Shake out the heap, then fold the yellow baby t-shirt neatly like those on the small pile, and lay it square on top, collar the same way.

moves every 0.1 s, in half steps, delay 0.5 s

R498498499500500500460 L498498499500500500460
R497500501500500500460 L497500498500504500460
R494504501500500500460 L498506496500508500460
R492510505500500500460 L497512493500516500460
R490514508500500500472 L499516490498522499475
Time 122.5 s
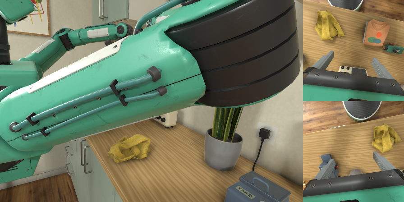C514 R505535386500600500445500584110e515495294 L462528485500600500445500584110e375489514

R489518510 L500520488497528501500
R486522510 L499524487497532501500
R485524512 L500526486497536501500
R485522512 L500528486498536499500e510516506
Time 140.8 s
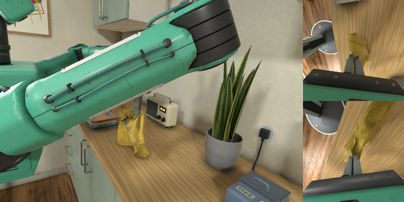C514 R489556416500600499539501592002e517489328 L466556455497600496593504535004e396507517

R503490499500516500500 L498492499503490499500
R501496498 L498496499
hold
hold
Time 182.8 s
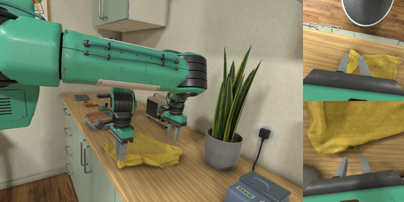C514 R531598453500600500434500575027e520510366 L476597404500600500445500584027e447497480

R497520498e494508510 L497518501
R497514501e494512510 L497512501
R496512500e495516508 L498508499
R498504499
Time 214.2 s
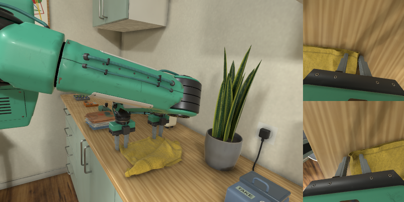C514 R471608439500600500582500558033e518524365 L514607474500600500582500558030e426532498

hold
R499502497499500502493 L498504499501500498494
R499502497499500502493 L498504499501500498494
R499504497500500500495
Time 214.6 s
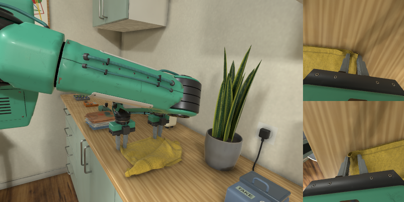C514 R471608440500600500582499558023e518524365 L514607474500600500582500557021e426532498

hold
hold
hold
R497502498
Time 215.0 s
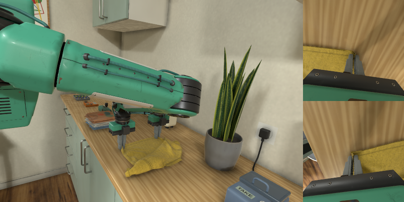C514 R471608440500600500582500558005e518524365 L514607474500600500582500558005e426533498

hold
R499504497 L497502501
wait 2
R499502497 L500504500
hold
R498504499
hold
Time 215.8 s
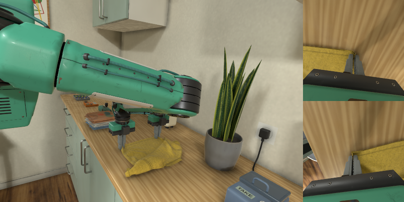C514 R471608440500600501582499558002e518524365 L514607474500600500581500558005e426533498

hold
L497504501
hold
hold
R499502497
hold
hold
R498504499
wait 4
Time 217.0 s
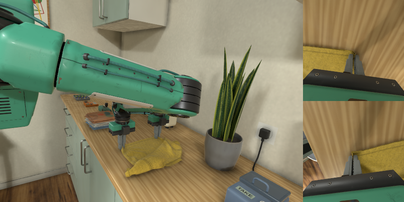C514 R471608440500600501582499558002e518524365 L514607474500600500581500558005e426533498

R499502497
hold
R498504499
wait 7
R498502499
hold
hold
R498504499
hold
hold
hold
hold
hold
R498502499
hold
hold
R499504497
hold
hold
hold
hold
R498494499 L497496501
R498484496499500502500 L497486501502500501500
R497470498 L500470500502500501495
R495458497 L498456499
R495444497 L496442500
R492434497498498499500 L491436499
